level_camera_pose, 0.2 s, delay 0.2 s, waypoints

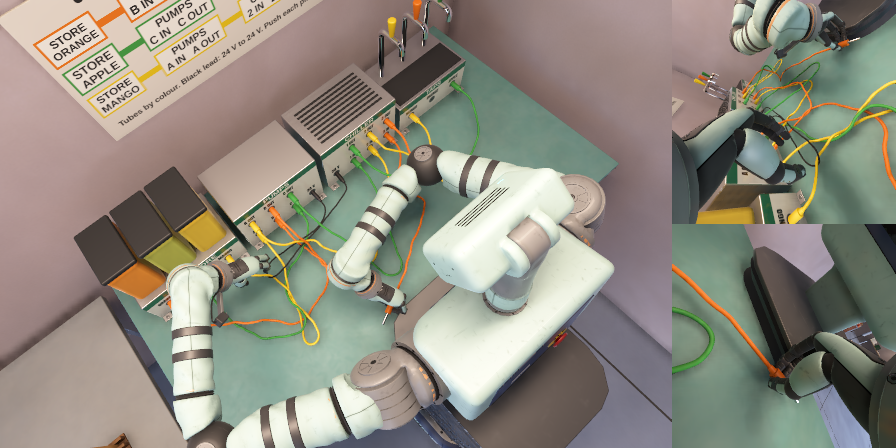R 21 1072 236, -3 100 -9, 92 -1 -38, 9, tips 13 29 104, 17 51 105, 3 50 105. L -286 957 285, -7 99 10, -77 1 -63, 39, tips 12 -13 104, 18 -65 105, 4 -65 105. Base. Camera 1104, -10 92 39, 99 10 0
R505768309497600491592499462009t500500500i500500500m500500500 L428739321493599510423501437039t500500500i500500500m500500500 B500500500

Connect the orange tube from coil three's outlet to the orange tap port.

R510755322497600491592499461000t502518493i499489495m500494497 L428739321493599510423501437040t500499500 B500501500
